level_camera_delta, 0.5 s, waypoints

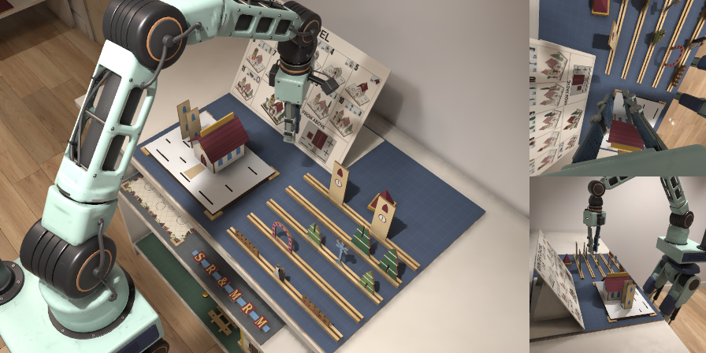R 60 897 879, 0 100 -1, -30 -1 -95, 22. Base. Camera 1914, 0 77 64, 100 0 0

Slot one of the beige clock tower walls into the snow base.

R614526440500563500500 B500500500
